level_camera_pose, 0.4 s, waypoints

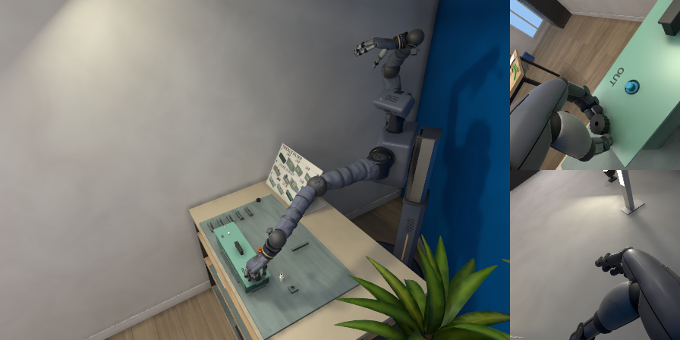R 491 393 1514, -62 73 29, -78 -60 -16, 96, tips 15 -12 123, 21 106 124, 4 106 125, -13 107 122, -28 104 102. L -98 1111 884, 2 99 -12, 99 0 14, 31, tips 19 -22 125, 23 -68 125, 7 -67 126, -10 -43 56, -22 -42 51. Base. Camera 1219, -5 53 84, 100 10 0
R623598629438573529422440484096t500500500i500500500m500500500r500500500l500500500 L476778471502599488599500514031t500500500i500500500m500500500r500500500l500500500 B500500500

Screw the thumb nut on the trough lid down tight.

R623598629439573529421440485096 L475778471498600502565500576032t500499500i500499500r500501501 B499500500
